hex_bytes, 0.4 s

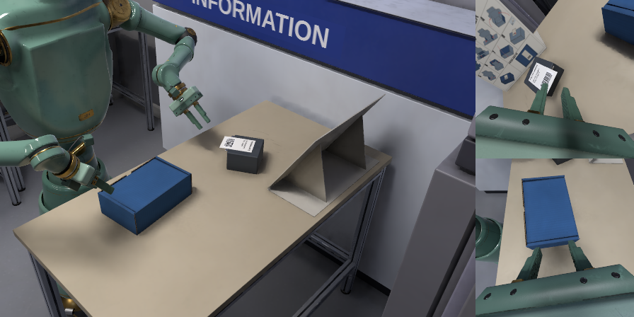R -346 798 963, 44 81 40, 81 -17 -56, 52. L -93 819 1352, 64 64 -41, -72 69 -6, 27. Base. Camera 961, 2 58 81, 100 -3 0

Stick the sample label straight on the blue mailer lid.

6629266778117F37FF9936FF7D59E1A01907B34B9A800800800
